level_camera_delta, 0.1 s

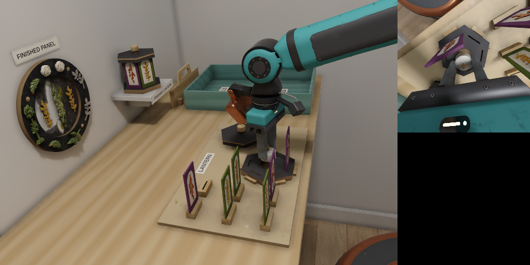R 119 445 721, 0 100 0, -59 0 -81, 37. Camera 512, -5 46 88, 99 11 0

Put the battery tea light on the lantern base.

R500504499500500500497
